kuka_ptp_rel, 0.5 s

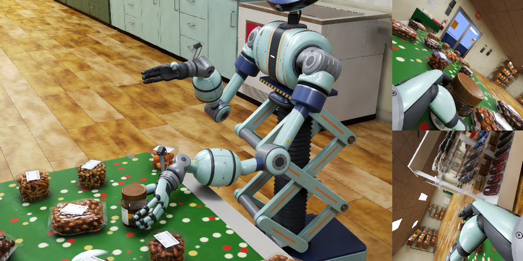R joints 26 13 -31 135 -7 -66 131, 543 -31 304, 60 79 13, 80 -56 -22, 96, tips 15 -12 123, 21 106 124, 4 106 125, -13 107 122. L joints 32 13 -5 69 -46 -50 141, 752 432 49, 94 8 -32, 8 -100 0, 96, tips 15 10 124, 21 -103 125, 4 -104 125, -12 -104 122. Torso joints 246. Camera 962 1656 770, -29 -88 -37, -95 31 0

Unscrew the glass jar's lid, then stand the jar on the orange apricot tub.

L: PTP_REL {A1 1.05, A2 -0.16, A3 -0.08, A4 -1.90, A5 -0.59, A6 0.68, A7 0.70}
L: GRIP(79.6)
L: SET_thumb({thumb_x 0.3, thumb_y -12.3, thumb_z 1.4})
L: SET_index({index_x -0.1, index_y 8.1, index_z 1.4})
L: SET_middle({middle_x 0.1, middle_y 3.9, middle_z -0.1})
L: SET_ring({ring_x 0.1, ring_y 8.3, ring_z 0.0})
